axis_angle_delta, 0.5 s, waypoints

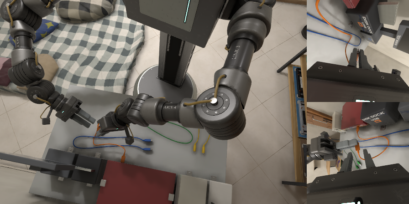R 583 -114 144, 6 84 -54, 51 -49 -70, 33. L 597 -56 126, 51 -50 -70, 50 -49 71, 8. Base. Camera 632 200 885, -31 -16 -94, -45 89 0

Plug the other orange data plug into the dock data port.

right position: 0.3 3.3 -2.0; rotation: 0.72 -0.70 0.00 0.5
left position: 0.0 -0.1 0.0; gripper: 0.0
base: 0.0 0.0 0.0
